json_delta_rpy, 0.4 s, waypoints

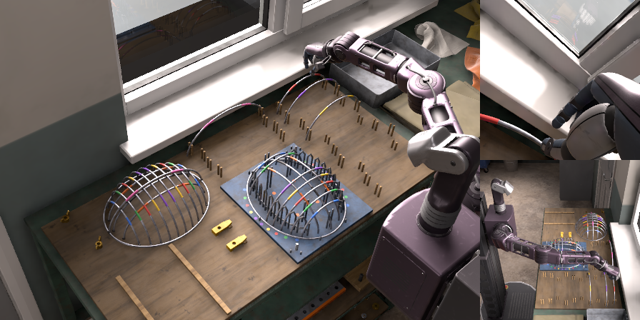R 718 -336 135, 18 -2 -98, 98 -12 18, 6, tips 12 26 104, 13 53 105, 6 37 62, -8 34 55, -18 33 50. Base. Camera -252 757 1269, 52 -45 -73, -63 -78 3

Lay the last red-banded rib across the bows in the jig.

{"arm": {"position": {"x": 0.8, "y": 1.0, "z": -26.7}, "rotation": {"roll": 0.6, "pitch": -0.4, "yaw": -0.5}, "thumb": {"thumb_x": -0.1, "thumb_y": 0.2, "thumb_z": 0.0}, "index": {"index_x": -0.5, "index_y": 0.3, "index_z": -0.3}, "middle": {"middle_x": 0.0, "middle_y": 0.0, "middle_z": 0.1}, "ring": {"ring_x": -0.1, "ring_y": 0.2, "ring_z": -0.6}, "little": {"little_x": -0.3, "little_y": 0.6, "little_z": -0.6}}}
